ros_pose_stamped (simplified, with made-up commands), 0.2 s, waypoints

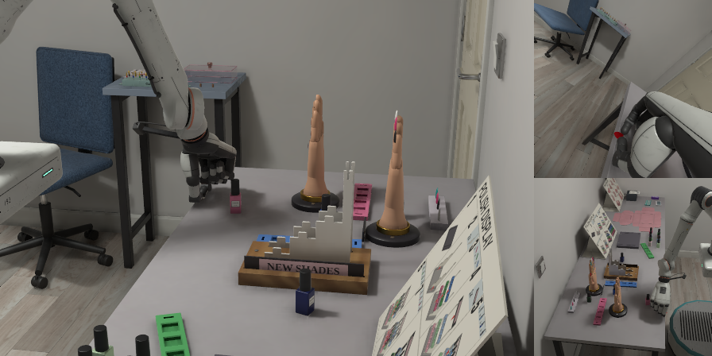R 421 400 -1, 1 1 -100, 11 99 1, 0, tips 25 51 154, 26 80 156, 9 63 91, -14 60 81, -31 59 74. Base. Camera 857 -1181 627, -16 93 -33, 99 17 -1
pose: {position: {x: 0.4207, y: 0.4000, z: -0.0008}, orientation: {x: 0.054, y: 0.999, z: 0.003, w: 0.004}}
gripper: {position: 0.0000}
thumb: {thumb_x: 0.0248, thumb_y: 0.0512, thumb_z: 0.1540}
index: {index_x: 0.0259, index_y: 0.0803, index_z: 0.1559}
middle: {middle_x: 0.0093, middle_y: 0.0634, middle_z: 0.0912}
ring: {ring_x: -0.0145, ring_y: 0.0596, ring_z: 0.0815}
little: {little_x: -0.0309, little_y: 0.0585, little_z: 0.0740}
base: {forward: 0.0000, left: 0.0000, turn_left: 0.000}

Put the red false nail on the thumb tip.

pose: {position: {x: 0.4192, y: 0.4000, z: -0.0001}, orientation: {x: 0.054, y: 0.999, z: 0.003, w: 0.004}}
thumb: {thumb_x: 0.0247, thumb_y: 0.0536, thumb_z: 0.1532}
index: {index_x: 0.0258, index_y: 0.0781, index_z: 0.1548}
middle: {middle_x: 0.0093, middle_y: 0.0636, middle_z: 0.0913}
ring: {ring_x: -0.0147, ring_y: 0.0599, ring_z: 0.0811}
little: {little_x: -0.0299, little_y: 0.0577, little_z: 0.0747}
base: {forward: 0.0002, left: 0.0000, turn_left: 0.000}
